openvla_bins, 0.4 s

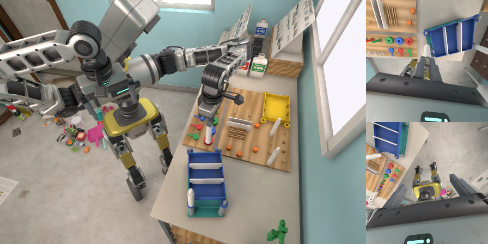R -198 -44 593, 4 62 78, -85 43 -30, 110. L 100 -1 747, 5 62 78, -48 70 -53, 12. Base. Camera 929, -4 -62 -78

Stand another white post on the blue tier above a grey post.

128 128 128 128 128 128 255 79 142 134 129 129 130 1 128 128 128
